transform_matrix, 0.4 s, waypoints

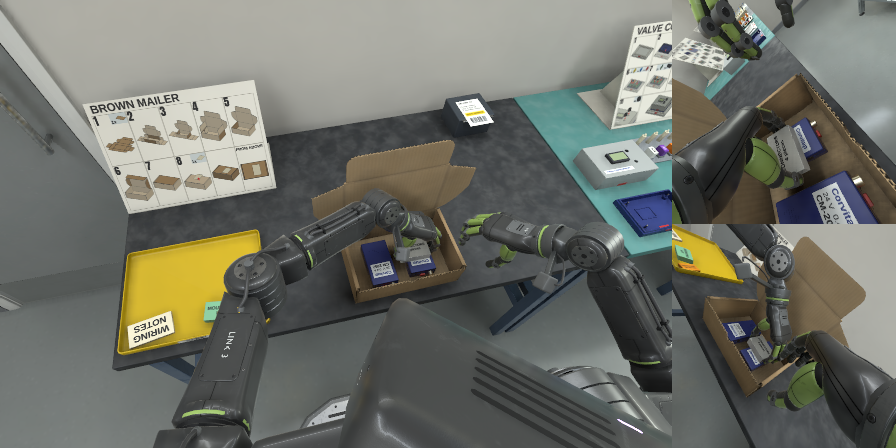R 368 -313 160, 15 14 -98, 82 53 21, 56, tips 15 11 125, 21 82 126, 4 82 125, -13 82 121, -27 85 109. L 455 -221 48, 0 0 -100, -1 100 0, 70, tips 15 -2 125, 23 -87 125, 6 -87 125, -10 -43 55, -22 -41 51. Base. Camera 66 58 848, 53 -11 -84, -22 -98 -1
right matrix: -0.546 0.824 0.151 0.368 0.837 0.528 0.145 -0.313 0.039 0.205 -0.978 0.160; gripper: 0.056; thumb: 0.015 0.011 0.125; index: 0.021 0.082 0.126; middle: 0.004 0.082 0.125; ring: -0.013 0.082 0.121; little: -0.027 0.085 0.109
left matrix: -1.000 -0.009 0.002 0.455 -0.009 1.000 0.003 -0.221 -0.002 0.003 -1.000 0.048; gripper: 0.070; thumb: 0.015 -0.002 0.125; index: 0.023 -0.087 0.125; middle: 0.006 -0.087 0.125; ring: -0.010 -0.043 0.055; little: -0.022 -0.041 0.051
base: 0.000 0.000 0.000

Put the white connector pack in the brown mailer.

right matrix: -0.547 0.824 0.151 0.369 0.836 0.529 0.144 -0.314 0.039 0.205 -0.978 0.159; gripper: 0.055; little: -0.027 0.086 0.109
left matrix: -1.000 -0.010 0.000 0.454 -0.010 1.000 0.004 -0.221 0.000 0.004 -1.000 0.045; gripper: 0.075; thumb: 0.015 0.001 0.125; index: 0.023 -0.090 0.125; middle: 0.006 -0.090 0.125; ring: -0.010 -0.044 0.055; little: -0.021 -0.041 0.051
